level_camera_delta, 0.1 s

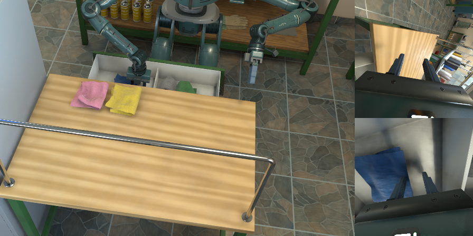R -85 1531 1359, -3 100 0, 99 3 -12, 43. L 399 1253 1181, -10 65 -75, -8 -76 -65, 49. Base. Camera 2210, 6 79 61, 100 -7 0

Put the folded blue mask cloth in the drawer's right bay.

R496486500500500497499 B500500500
